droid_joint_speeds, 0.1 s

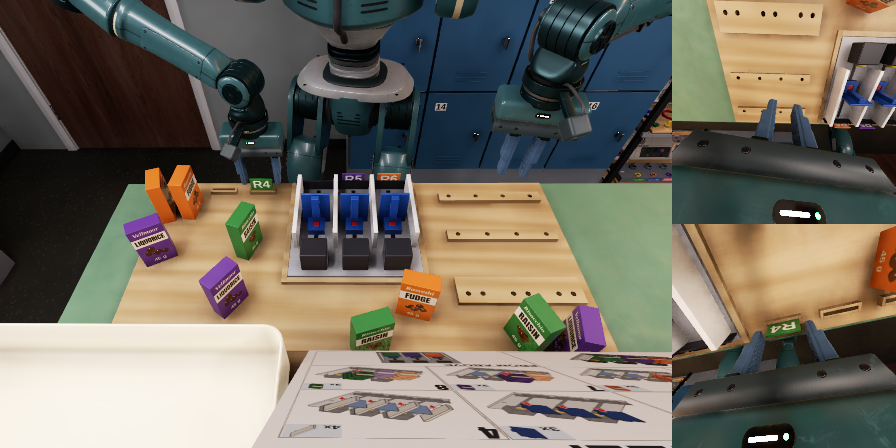R joints 98 34 -119 119 -96 65 -107, 361 -119 901, 0 0 -100, 20 -98 0, 57. L joints 107 71 -103 114 -83 91 -138, 399 330 1043, 0 0 -100, 0 -100 0, 21. Torso joints 436. Base. Camera 903 164 1447, -63 -15 -76, -21 98 -1

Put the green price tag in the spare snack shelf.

[-0.01, -0.01, 0.00, -0.01, 0.00, 0.00, -0.01, 0.64, 0.00, 0.00, 0.00, 0.00, 0.00, 0.00, 0.00, 0.81, 0.000, 0.000, 0.000, 0.00]
